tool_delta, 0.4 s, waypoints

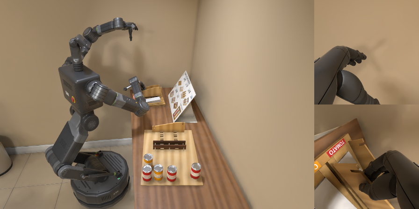R -129 973 1638, 47 87 14, -29 0 96, 0, tips 15 39 125, 23 54 125, 4 54 125, -12 53 120, -27 51 109. L -183 477 1719, 19 87 46, -33 50 -80, 96, tips 15 12 123, 21 -106 124, 4 -106 125, -13 -107 122, -28 -104 102. Base. Camera 1843, 1 56 83, 100 -1 0

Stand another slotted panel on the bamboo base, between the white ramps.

R501500502499497501499t500531484i497483492m500494497r501495498l499500499 L501500500499500501500 B500500500
